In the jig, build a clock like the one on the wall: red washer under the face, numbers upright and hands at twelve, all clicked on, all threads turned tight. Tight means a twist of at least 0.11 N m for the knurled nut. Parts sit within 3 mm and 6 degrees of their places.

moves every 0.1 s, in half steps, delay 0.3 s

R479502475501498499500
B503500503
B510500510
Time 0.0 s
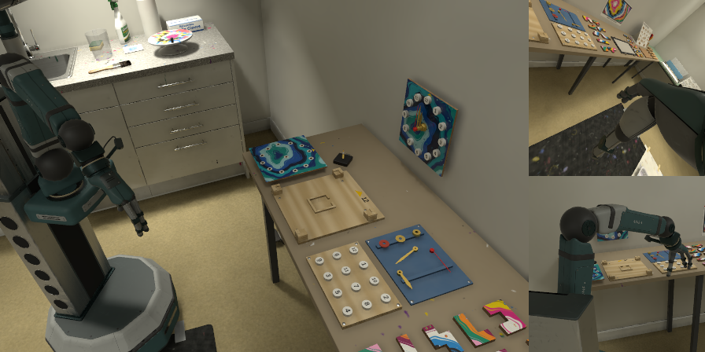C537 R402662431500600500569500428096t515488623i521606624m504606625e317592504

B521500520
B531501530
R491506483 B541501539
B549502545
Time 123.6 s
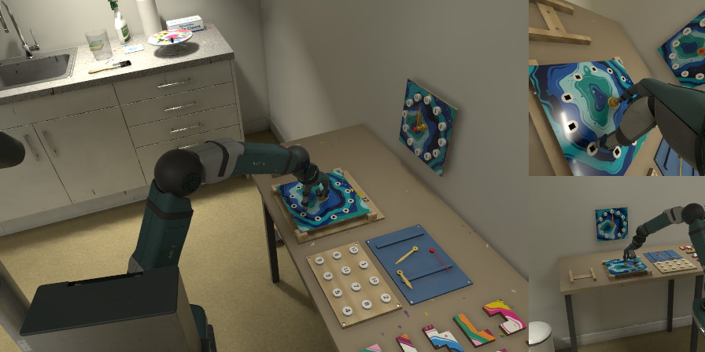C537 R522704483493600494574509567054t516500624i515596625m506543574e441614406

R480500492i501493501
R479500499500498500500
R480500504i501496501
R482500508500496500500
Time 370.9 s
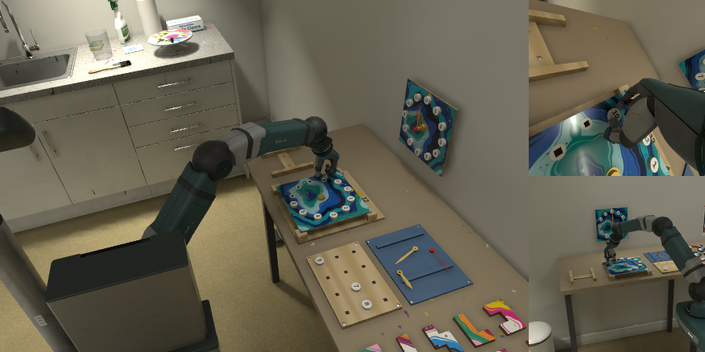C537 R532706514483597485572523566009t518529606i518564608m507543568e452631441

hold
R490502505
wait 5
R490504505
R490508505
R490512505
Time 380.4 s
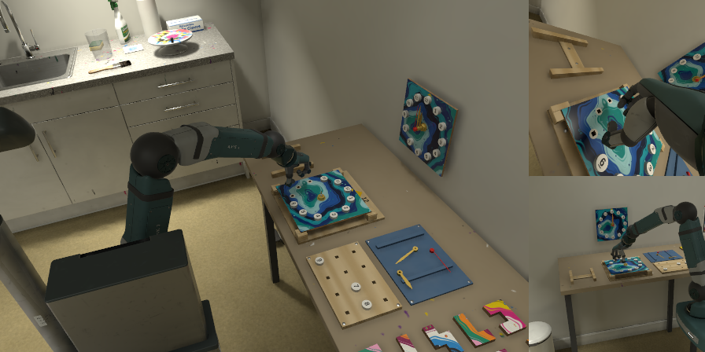C537 R507697499501600500571499570019t517523606i517571608m507543575e425610418

hold
hold
hold
B494500500
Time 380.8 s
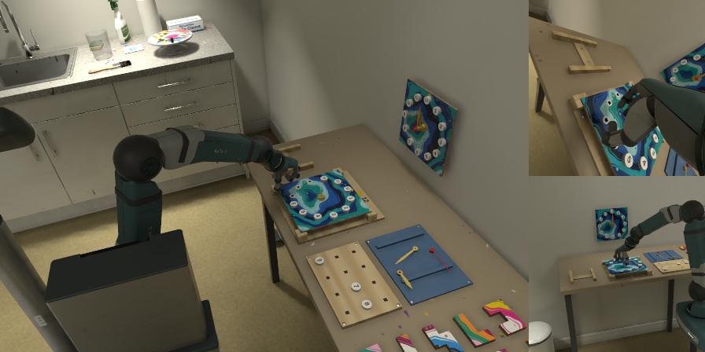C537 R500697496500600500570500571019t517523606i517571608m507543575e420608414

B482500500
B469500500
B458500499
B449500499
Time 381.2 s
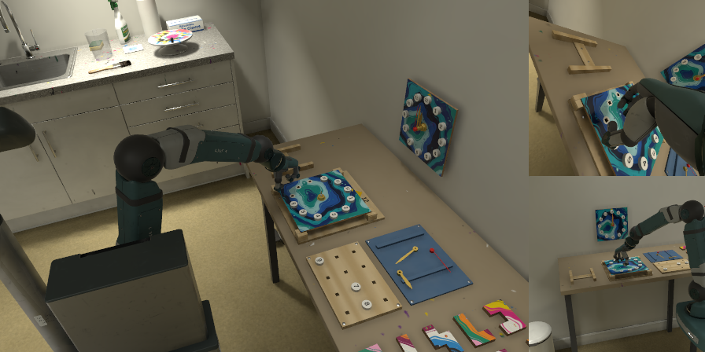C537 R501697496500600499570500571019t517523606i517571608m507543575e420608414

B442500499
B438500499
B436500499
B436500500
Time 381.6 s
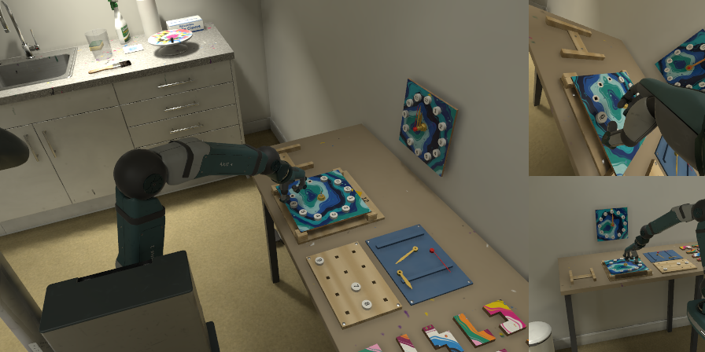C537 R506697479500600499570500571019t517523606i517571608m507543575e425608397

B440500500
B446500500
B454500499
B464500499
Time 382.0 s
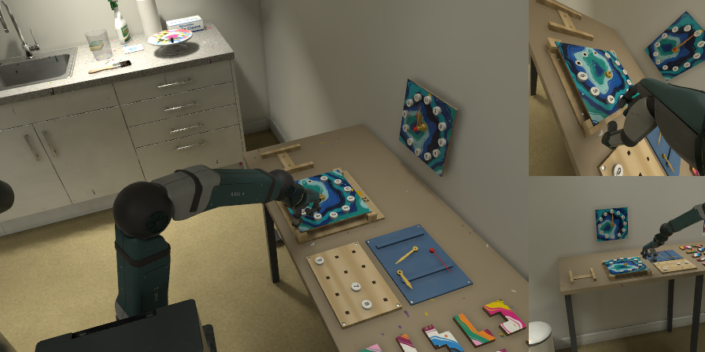C537 R514697453500600500570500571019t517523606i517571608m507543575e433608371

B477500500
B489500500
hold
hold
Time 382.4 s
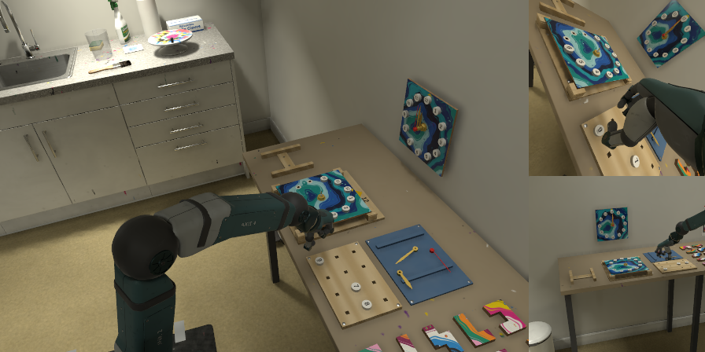C537 R520697433500600500570500571019t517523606i517571608m507543575e439608352

R485502510
hold
hold
hold
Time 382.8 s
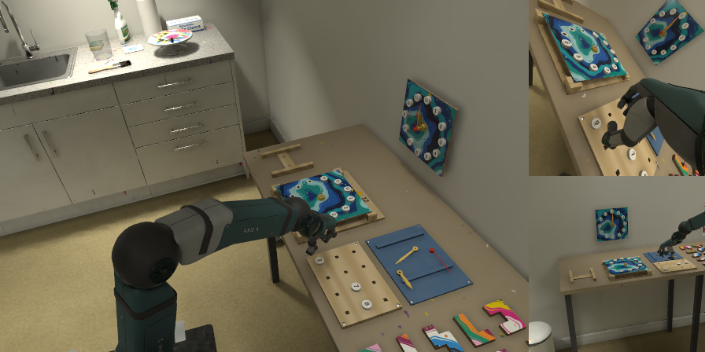C537 R520697430500600500570500571019t517523606i517571608m507543575e439608349

hold
R486522512t500498500i500499500
R485546513t500501500
R485564513t500501500
R485568510t499500500i500499500m500500499
